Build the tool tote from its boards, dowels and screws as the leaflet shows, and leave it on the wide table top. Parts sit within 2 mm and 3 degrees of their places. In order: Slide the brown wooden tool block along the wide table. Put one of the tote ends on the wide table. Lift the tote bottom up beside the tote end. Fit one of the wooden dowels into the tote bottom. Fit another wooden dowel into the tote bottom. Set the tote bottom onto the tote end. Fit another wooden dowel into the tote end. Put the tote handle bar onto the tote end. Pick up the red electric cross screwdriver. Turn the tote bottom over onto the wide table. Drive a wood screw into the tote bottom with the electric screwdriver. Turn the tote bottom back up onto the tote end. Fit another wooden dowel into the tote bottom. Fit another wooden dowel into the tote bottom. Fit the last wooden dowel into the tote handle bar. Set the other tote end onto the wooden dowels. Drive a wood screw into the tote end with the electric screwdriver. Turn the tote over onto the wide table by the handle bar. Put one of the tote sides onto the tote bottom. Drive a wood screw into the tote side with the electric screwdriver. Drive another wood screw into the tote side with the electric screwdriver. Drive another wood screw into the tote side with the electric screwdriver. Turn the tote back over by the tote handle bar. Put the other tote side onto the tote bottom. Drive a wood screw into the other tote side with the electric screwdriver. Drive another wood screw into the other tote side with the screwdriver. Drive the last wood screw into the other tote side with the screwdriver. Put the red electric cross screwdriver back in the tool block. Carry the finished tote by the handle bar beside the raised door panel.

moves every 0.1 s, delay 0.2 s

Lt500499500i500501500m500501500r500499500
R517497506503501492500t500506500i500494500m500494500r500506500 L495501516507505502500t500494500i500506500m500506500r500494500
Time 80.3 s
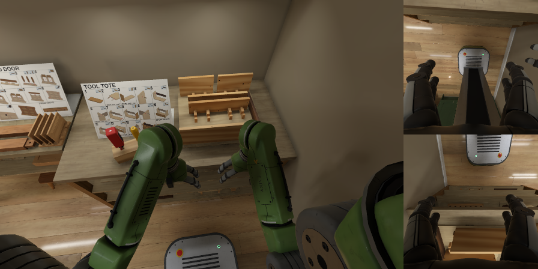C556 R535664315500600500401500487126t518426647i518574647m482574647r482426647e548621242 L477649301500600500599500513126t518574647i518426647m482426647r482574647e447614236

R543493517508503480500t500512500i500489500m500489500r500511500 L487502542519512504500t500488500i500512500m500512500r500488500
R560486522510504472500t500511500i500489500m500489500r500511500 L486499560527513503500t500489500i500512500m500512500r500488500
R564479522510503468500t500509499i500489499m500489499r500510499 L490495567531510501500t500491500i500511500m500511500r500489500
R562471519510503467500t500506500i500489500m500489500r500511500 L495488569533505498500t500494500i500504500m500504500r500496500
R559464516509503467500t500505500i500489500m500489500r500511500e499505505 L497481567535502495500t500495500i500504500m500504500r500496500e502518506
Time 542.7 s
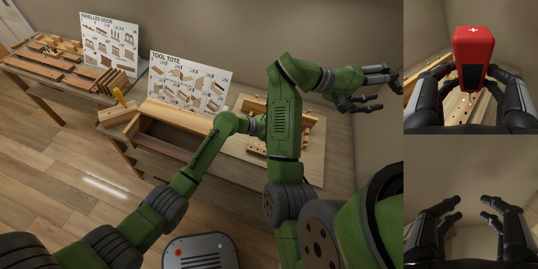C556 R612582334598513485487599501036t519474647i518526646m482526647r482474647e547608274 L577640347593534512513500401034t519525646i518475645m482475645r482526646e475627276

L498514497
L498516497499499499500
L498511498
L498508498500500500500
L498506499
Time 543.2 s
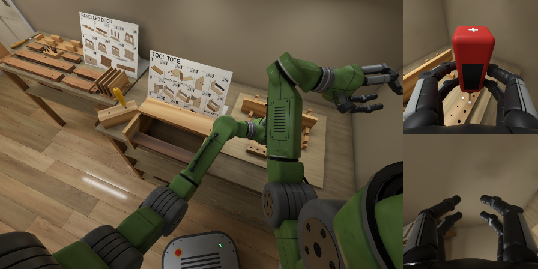C556 R612582334598513485487599501036t519474647i518526646m482526647r482474647e547608274 L577646347593533512514499401034t519525646i518475645m482475645r482526646e474629275

L499504499
L499503499
L499502498
hold
hold
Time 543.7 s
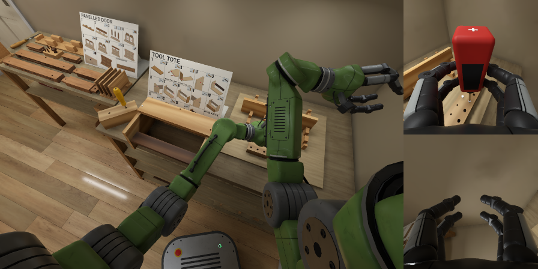C556 R612582334598513485487599501036t519474647i518526646m482526647r482474647e547608274 L577649347593533512513499401034t519525646i518475645m482475645r482526646e474629275

Li499550470m499549469r499450469
hold
hold
hold
hold
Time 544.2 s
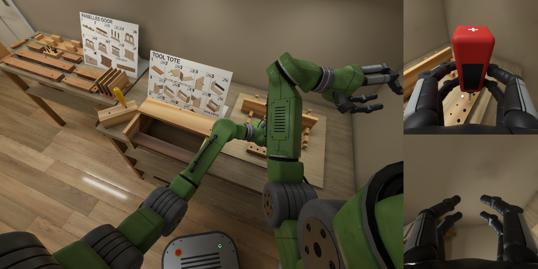C556 R612582334598513485487599501036t519474647i518526646m482526647r482474647e547608274 L577649347593533512514499401034t519525646i518475645m482475645r482526646e474629276

hold
hold
hold
hold
hold
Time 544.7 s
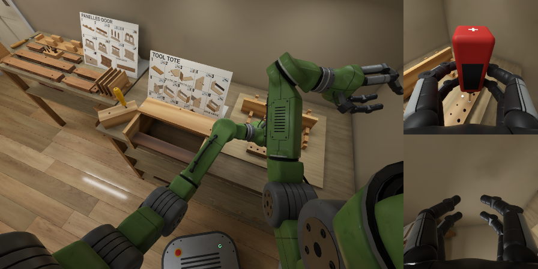C556 R612582334598513485487599501036t519474647i518526646m482526647r482474647e547608274 L577649347593533512514499401034t519525646i518475645m482475645r482526646e474629276

hold
hold
hold
L499494499
L499486499
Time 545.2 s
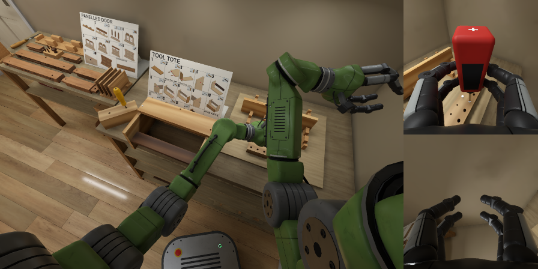C556 R612582334598513485487599501036t519474647i518526646m482526647r482474647e547608274 L577649347593533512514499401034t519525646i518475645m482475645r482526646e474629276

L500479499
L499477498
L497473498
L493470498
L479471496500500499500
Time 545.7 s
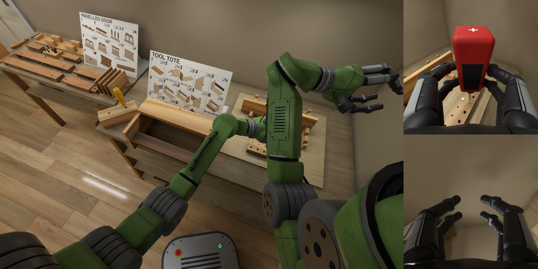C556 R612582334598513485487599501036t519474647i518526646m482526647r482474647e547608273 L577641346593534512514499401034t519525646i518475645m482475645r482526646e474628275

L463474494499500499500
L452479492498500499500
L447481493498501498500
L447482495
L450480498499501499500
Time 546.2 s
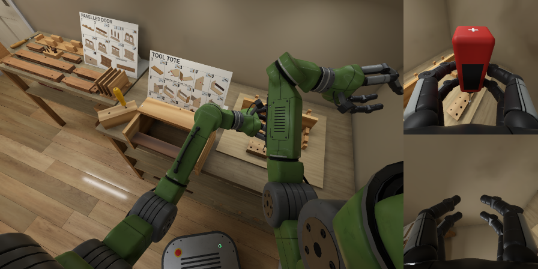C556 R612582334598513485487599501036t519474647i518526646m482526647r482474647e547608274 L560628344594533512514497401034t519525646i518475645m482475645r482526646e467629272

L451479500499501499500
L450478502
L450478506
L452477509
L457479513
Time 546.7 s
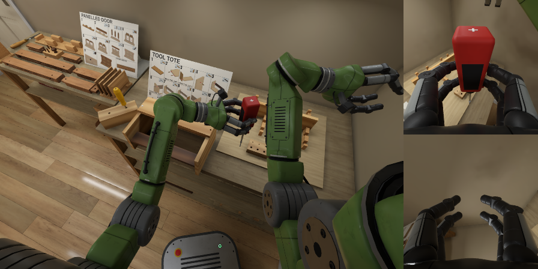C556 R612582334598513485487599501036t519474647i518526646m482526647r482474647e547608274 L534618345594531511513495401034t519525646i518475645m482475645r482526646e457629269

L464481516501500501500
L471484519502500501500
L477486519502500501500
L482489518
L486491516501500501500
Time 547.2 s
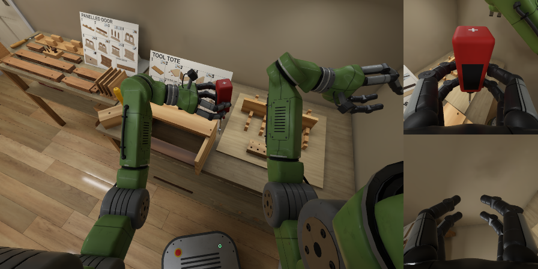C556 R612582334598513485487599501036t519474647i518526646m482526647r482474647e547608274 L515608353594532512513497401034t519525646i518475645m482475645r482526646e451624276

L490493511501500501500
L492494507
L496496503501499501500i499550470m499550468r499450470
hold
hold
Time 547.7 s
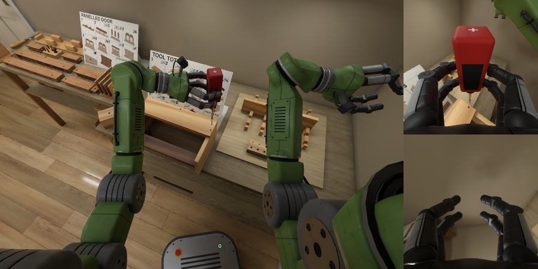C556 R612582334598513485487599501036t519474647i518526646m482526647r482474647e547608273 L509605360594533512513498401034t519525646i518475645m482475645r482526646e449619283

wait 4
L500499499
hold
hold
hold
L499509498
L499519498
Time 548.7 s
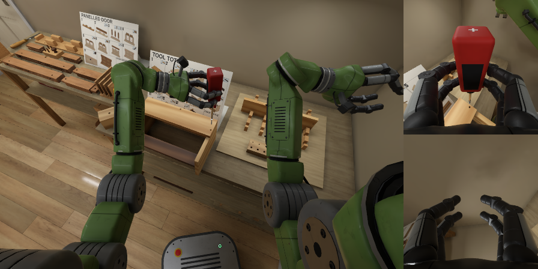C556 R612582334598513485487599501036t519474647i518526646m482526647r482474647e547608273 L509605360593534513514499401034t519525646i518475645m482475645r482526646e449619284

L499521498500501500500
L499515498
L499511498
L499510498
L499509497
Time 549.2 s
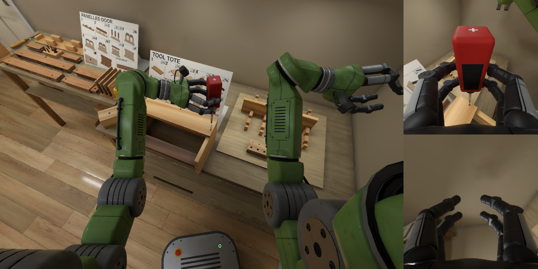C556 R612582334598513485487599501036t519474647i518526646m482526647r482474647e547608273 L509613360593534512513499401034t519525646i518475645m482475645r482526646e449622282

L499508497
L499506497
L499504498
hold
L499502499
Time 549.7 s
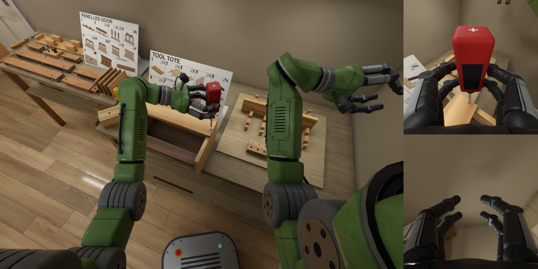C556 R612582334598513485487599501036t519474647i518526646m482526647r482474647e547608273 L509618360593533512513499401034t519525646i518475645m482475645r482526646e449624280

hold
hold
hold
hold
L500502499500500500500
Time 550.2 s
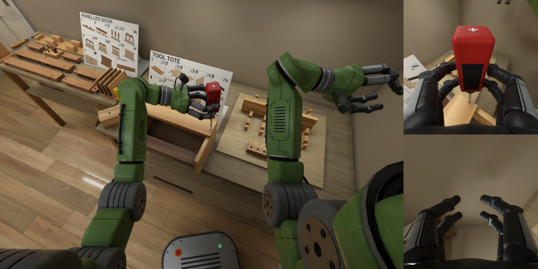C556 R612582334598513485487599501036t519474647i518526646m482526647r482474647e547608274 L509618360594533512513499401034t519525646i518475645m482475645r482526646e449624280

hold
L500500499
L500497499
L500497500
L500498501
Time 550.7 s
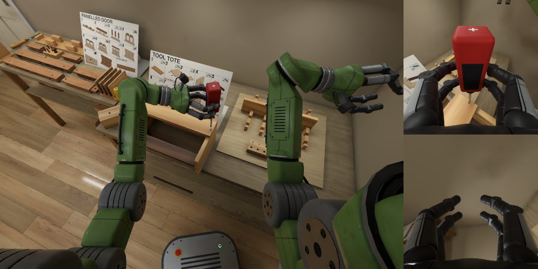C556 R612582334598513485487599501036t519474647i518526646m482526647r482474647e547608274 L509618360594533512513499401034t519525646i518475645m482475645r482526646e449624280

L500500500
L500502499
L500502498
hold
hold
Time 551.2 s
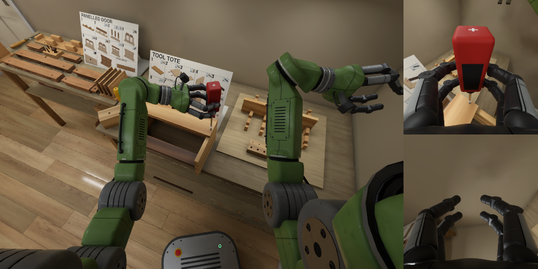C556 R612582334598513485487599501036t519474647i518526646m482526647r482474647e547608273 L509618360594533512513499401034t519525646i518475645m482475645r482526646e449624280

L499499500
L499497500
L500497500m500550467
L501499500
L500501499
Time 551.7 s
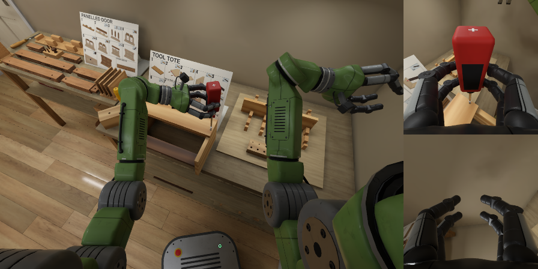C556 R612582334598513485487599501036t519474647i518526646m482526647r482474647e547608274 L509618361593533512513499401034t519525646i518475645m482475645r482526646e449624281

L500502499
L500503499
hold
hold
L499499499
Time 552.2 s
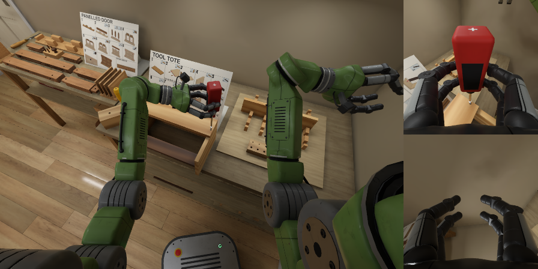C556 R612582334598513485487599501036t519474647i518526646m482526647r482474647e547608274 L509618361594533512513499401035t519525646i518475645m482475645r482526646e449624281

L499496498
L499493497
L499491497
L499493497
hold
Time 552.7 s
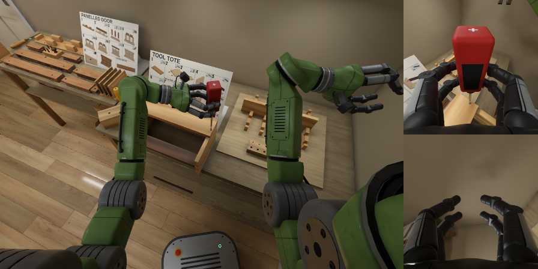C556 R612582334598513485487599501036t519474647i518526646m482526647r482474647e547608273 L509617360593534512513499401035t519525646i518475645m482475645r482526646e449623281

hold
hold
R481509496499492499500t500501500m500499500r500501500
R462519493499485499500i500499500
R454523490499482498500m500499500
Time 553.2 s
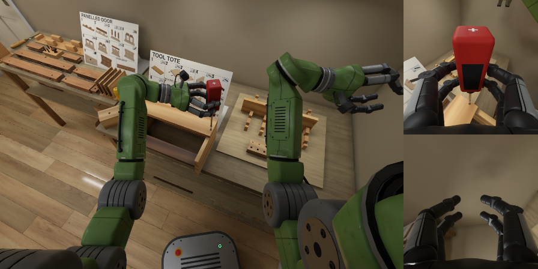C556 R612582334598513485487599501036t519474647i518526646m482526647r482474647e547608274 L509616360593533512513499401035t519525646i518475645m482475645r482526646e449623281

R455523489499482498500
R455524490499482498500
R456524492499483498500
R457524493498483498500
R456524493498482499500
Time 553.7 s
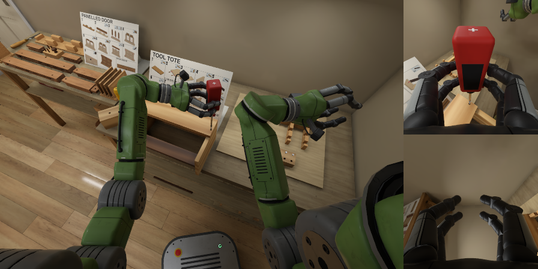C556 R590593331598510516491599495034t519475647i518525646m482525647r482475647e546614251 L509615360594533512513499401035t519525646i518475645m482475645r482526646e449623281

R458523492498482499500
R459521493499483499500
R460520496499483500500
R460520499499482501500
R461520501499482502500
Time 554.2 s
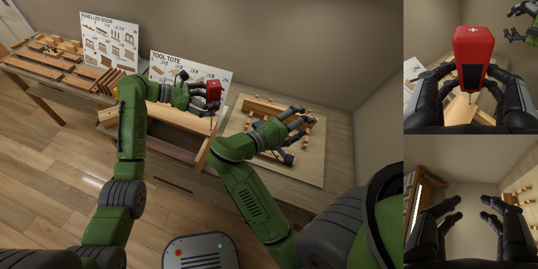C556 R567606329588508547496599490034t519475647i518525646m482525647r482475647e555616237 L509616360594533512513499401035t519525646i518475645m482475645r482526646e449623281

R462519503499482503500
R463518503499482503500
R463518503499481503500
R463518503498481503500
R463518503498481503500
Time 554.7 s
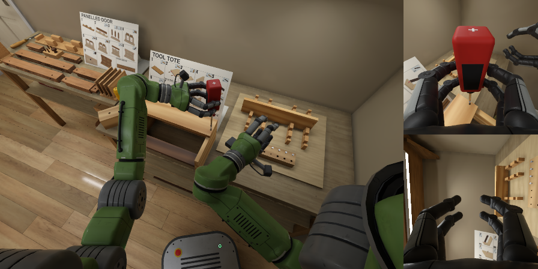C556 R546616331568512572497599487034t519475647i518525646m482525647r482475647e563619237 L509616360594533512513499401035t519525646i518475645m482475645r482526646e449623281

R463518504499482503500
R463517504499482503500
R463518504499481503500
R462519504499480503500
R461520506499481502500
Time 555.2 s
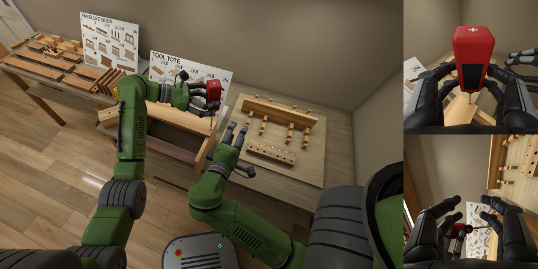C556 R527626334541516590497599483034t519475647i518525646m482525647r482475647e567620238 L509616360594533512513499401035t519525646i518475645m482475645r482526646e449623281

R460521510499482502500
R461522515500485502500
R461523519501488501500
R459525522502490500500
R458526525502491500500
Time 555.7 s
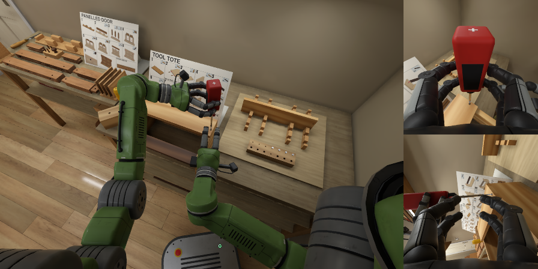C556 R506637340511519598498598482034t519475647i518525646m482525647r482475647e565623240 L509616360593533512513499401035t519525646i518475645m482475645r482526646e449623281

R458527526502491500500
R458526526501490500500
R465522524501491500500
R473517522501492500500
R481513521
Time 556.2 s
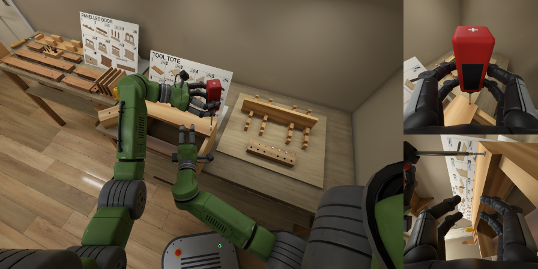C556 R484651353496515599502599485034t519475647i518525646m482525647r482475647e550631248 L509616360593533512513499401035t519525646i518475645m482475645r482526646e449623281

R486510522 Lt499462481i500550469m500550466r500450471
R490507524
R494504524500499500500
R496502523
R498502519
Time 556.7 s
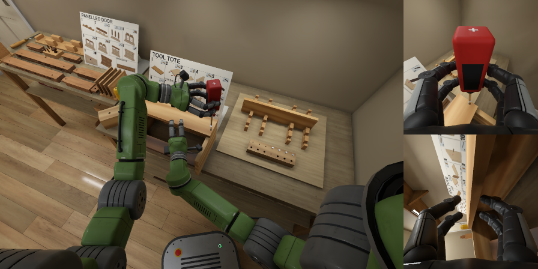C556 R474658366489514598503599486034t519475647i518525646m482525647r482475647e539633256 L509616360593533512513499401035t519526646i518475645m482475645r482526646e449623281

R499500511
R500500503
hold
hold
hold
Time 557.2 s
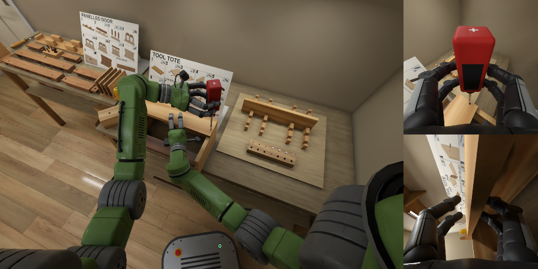C556 R472659374488514598503599486034t519475647i518525646m482525647r482475647e535633261 L509616360594533512513499401035t518526646i518475645m482475645r482526646e449623281

hold
R501499500
hold
R501499499
hold
